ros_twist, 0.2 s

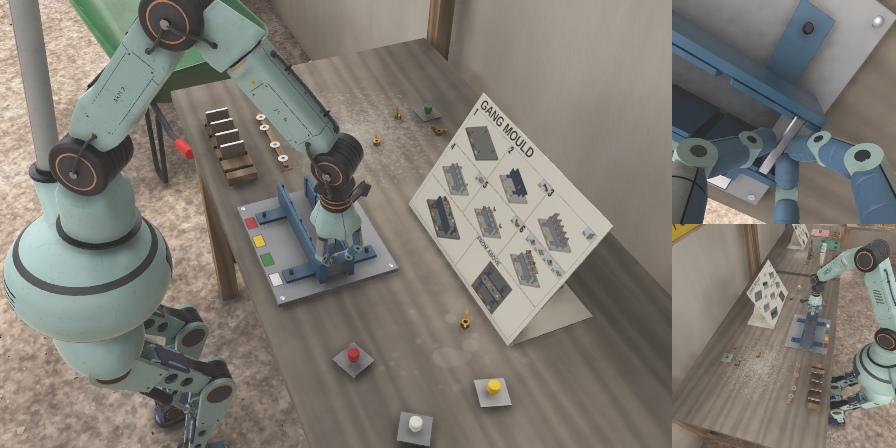R 326 -305 72, 1 5 -100, -12 -99 -5, 9, tips 0 -15 146, 7 8 143, -8 8 143. Base. Camera -124 -1120 1076, 35 62 -70, 87 -49 0

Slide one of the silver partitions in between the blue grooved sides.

twist: {linear: {x: -0.005, y: 0.069, z: 0.125}, angular: {x: 0.00, y: 0.00, z: 0.00}}
gripper: {position: 0.025}
thumb: {thumb_x: 0.000, thumb_y: -0.039, thumb_z: 0.001}
index: {index_x: 0.054, index_y: 0.023, index_z: 0.010}
middle: {middle_x: -0.049, middle_y: 0.018, middle_z: 0.010}
cmd_vel: {linear: {x: 0.000, y: 0.000}, angular: {z: 0.00}}
